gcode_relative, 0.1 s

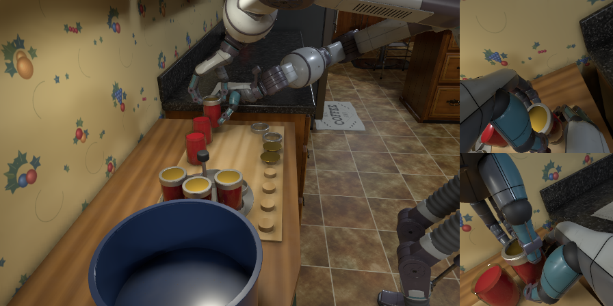R 819 92 66, 34 73 -60, 90 -43 -1, 58, tips 22 19 153, 29 98 154, 5 97 154. L 827 98 142, -2 3 -100, -85 -53 1, 59, tips 20 -15 153, 34 -94 154, 10 -96 154. Base. Camera 312 1083 551, 36 -79 -50, -92 -40 -4

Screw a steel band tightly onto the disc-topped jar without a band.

T1 G91 G1 X0.0 Y0.0 Z0.0 A0.0 B0.0 C0.0 S43.0
T1 M100 (thumb) -1.4 0.3 -0.8
T2 G91 G1 X-0.2 Y-0.8 Z0.0 A-0.3 B-0.1 C-10.9 S44.4
